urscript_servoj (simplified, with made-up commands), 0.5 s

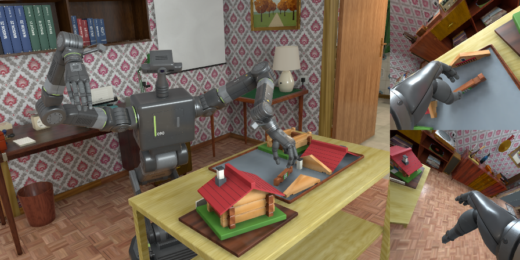R joints 139 60 -66 87 -91 115 -153, 433 -374 1207, 0 0 -100, 100 0 0, 96, tips 15 -12 123, 21 106 124, 4 106 125, -13 107 122, -28 104 102. L joints -34 133 36 105 74 -59 87, 572 330 877, 0 0 -100, -87 -49 0, 31, tips 15 -24 124, 24 -70 126, 7 -69 125, -10 -40 66, -22 -39 59. Torso joints 164. Base. Camera 1613 -444 1445, -89 34 -31, 38 92 -7
right: servoj([2.4303, 1.0442, -1.1532, 1.5240, -1.5820, 2.0093, -2.6618])
right: rq_move(0)
right: set_thumb([0.015, -0.012, 0.123])
right: set_index([0.021, 0.106, 0.124])
right: set_middle([0.004, 0.106, 0.125])
right: set_ring([-0.013, 0.107, 0.122])
right: set_little([-0.028, 0.104, 0.102])
left: servoj([-0.5989, 2.3186, 0.6263, 1.8353, 1.2947, -1.0240, 1.5247])
left: rq_move(174)
left: set_thumb([0.015, -0.024, 0.124])
left: set_index([0.024, -0.070, 0.126])
left: set_middle([0.007, -0.069, 0.125])
left: set_ring([-0.010, -0.040, 0.066])
left: set_little([-0.022, -0.039, 0.059])
set_torso([0.164])
set_base([0.000, 0.000, 0.0000])

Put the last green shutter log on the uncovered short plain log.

left: servoj([-0.6343, 2.3379, 0.6216, 1.8280, 1.2686, -1.0180, 1.5803])
left: rq_move(173)
left: set_middle([0.007, -0.070, 0.125])
set_base([0.000, 0.000, 0.0001])
